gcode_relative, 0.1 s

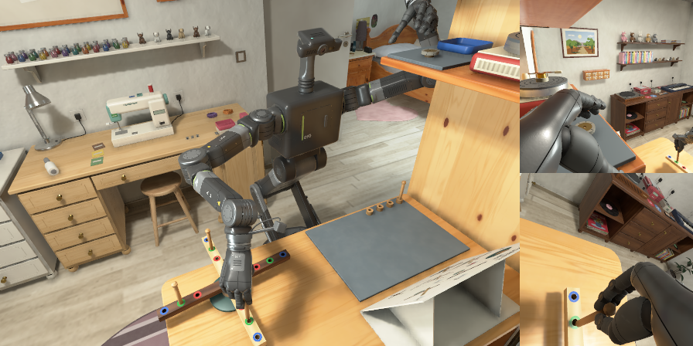R 535 -563 169, 0 -2 -100, 83 -55 1, 2, tips 15 36 124, 23 52 125, 6 56 125, -10 43 56, -22 42 51. L 333 113 680, 14 -74 -65, -88 21 -43, 96, tips 15 12 123, 21 -106 124, 4 -106 125, -13 -107 122, -28 -104 102. Base. Camera 968 -710 848, -75 37 -55, 48 88 -7

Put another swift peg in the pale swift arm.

T1 G91 G1 X-0.1 Y-0.4 Z-0.5 A-0.2 B-0.4 C0.0 S0.3
